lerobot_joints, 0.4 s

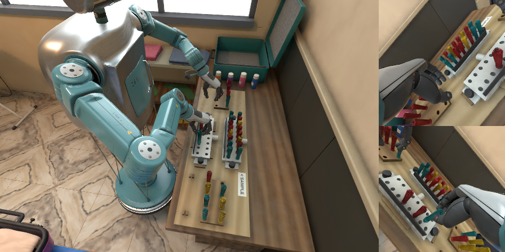R joints 74 35 -98 127 28 -81 86, 396 -77 963, 0 0 -100, 98 22 0, 13, tips 16 32 124, 21 60 125, 4 60 125. L joints 40 49 -58 127 26 -77 56, 422 174 954, 0 0 -100, -98 19 0, 31, tips 15 -24 125, 21 -69 126, 4 -70 126. Torso joints 388. Base. Camera 454 -644 1628, -12 66 -74, 98 17 -1
{"right_j1.pos": 74.2, "right_j2.pos": 35.4, "right_j3.pos": -97.9, "right_j4.pos": 127.4, "right_j5.pos": 28.0, "right_j6.pos": -81.1, "right_j7.pos": 86.4, "right_grip.pos": 13, "right_thumb_x.pos": 15.5, "right_thumb_y.pos": 32.0, "right_thumb_z.pos": 123.8, "right_index_x.pos": 21.0, "right_index_y.pos": 59.6, "right_index_z.pos": 125.3, "right_middle_x.pos": 4.2, "right_middle_y.pos": 59.9, "right_middle_z.pos": 125.1, "left_j1.pos": 40.4, "left_j2.pos": 48.9, "left_j3.pos": -58.3, "left_j4.pos": 126.9, "left_j5.pos": 26.2, "left_j6.pos": -76.9, "left_j7.pos": 55.6, "left_grip.pos": 32, "left_thumb_x.pos": 15.1, "left_thumb_y.pos": -24.0, "left_thumb_z.pos": 124.5, "left_index_x.pos": 21.3, "left_index_y.pos": -69.5, "left_index_z.pos": 125.5, "left_middle_x.pos": 3.8, "left_middle_y.pos": -70.1, "left_middle_z.pos": 125.6, "t1.pos": 387.6, "forward.pos": 0.0, "left.pos": 0.0, "turn_left.pos": 0.0}

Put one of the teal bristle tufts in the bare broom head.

{"right_j1.pos": 72.1, "right_j2.pos": 34.7, "right_j3.pos": -99.5, "right_j4.pos": 125.5, "right_j5.pos": 25.1, "right_j6.pos": -79.5, "right_j7.pos": 87.1, "right_grip.pos": 0, "right_thumb_x.pos": 17.2, "right_thumb_y.pos": 48.2, "right_thumb_z.pos": 118.2, "right_index_x.pos": 20.3, "right_index_y.pos": 48.0, "right_index_z.pos": 121.2, "right_middle_x.pos": 4.5, "right_middle_y.pos": 54.3, "right_middle_z.pos": 122.9, "left_j1.pos": 37.8, "left_j2.pos": 64.5, "left_j3.pos": -53.7, "left_j4.pos": 121.9, "left_j5.pos": 37.0, "left_j6.pos": -59.9, "left_j7.pos": 47.2, "left_grip.pos": 33, "left_thumb_x.pos": 14.8, "left_thumb_y.pos": -24.0, "left_thumb_z.pos": 124.6, "left_index_x.pos": 21.2, "left_index_y.pos": -68.7, "left_index_z.pos": 125.5, "left_middle_x.pos": 3.8, "left_middle_y.pos": -69.3, "left_middle_z.pos": 125.6, "t1.pos": 387.5, "forward.pos": 0.0, "left.pos": 0.0, "turn_left.pos": 0.0}
